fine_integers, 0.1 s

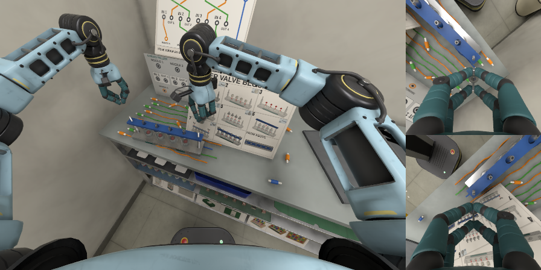R 483 3 212, 2 -3 -100, 85 53 0, 0, tips 19 -7 130, 19 7 131, -19 5 130, -19 -4 130. L 580 325 211, 0 0 -100, -45 89 0, 0, tips 19 7 130, 19 -6 131, -19 -7 131, -19 7 131. Base. Head 0 52. Camera 130 1 555, 61 0 -79, 0 -100 0
48317,264,21197,15142,27174,-342,0,1865,-708,12988,1857,654,13066,-1857,528,12983,-1857,-432,12992,57971,32455,21062,7306,-30549,-23,0,1858,737,13042,1857,-642,13068,-1857,-690,13067,-1857,674,13059,0,0,0,-5,9078

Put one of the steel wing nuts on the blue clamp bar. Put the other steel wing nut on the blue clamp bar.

47764,1201,19756,14805,26565,-831,0,1865,917,12168,1857,-2437,10868,-1857,-2180,11175,-1857,2334,11057,57152,32016,19203,7296,-30541,-2,0,1858,-976,12203,1857,2267,11132,-1857,2129,11128,-1857,-2140,11124,2,26,2,-4,9075
